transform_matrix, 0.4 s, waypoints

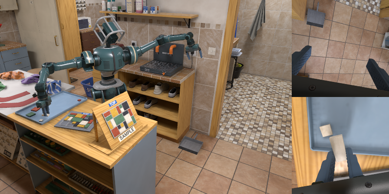R 357 -630 923, 0 0 -100, -76 65 0, 23. L 417 693 1183, 13 34 -93, 85 45 28, 110. Base. Camera 1971 -665 1756, -79 43 -44, 48 88 0
right matrix: -0.651 -0.759 0.001 0.357 -0.759 0.651 0.000 -0.630 -0.001 -0.001 -1.000 0.923; gripper: 0.023
left matrix: -0.517 0.846 0.129 0.417 0.824 0.451 0.342 0.693 0.231 0.283 -0.931 1.183; gripper: 0.110
base: 0.000 0.000 0.000

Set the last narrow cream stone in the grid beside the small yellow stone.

right matrix: -0.668 -0.744 -0.001 0.489 -0.744 0.668 0.000 -0.526 0.000 0.001 -1.000 0.923; gripper: 0.018
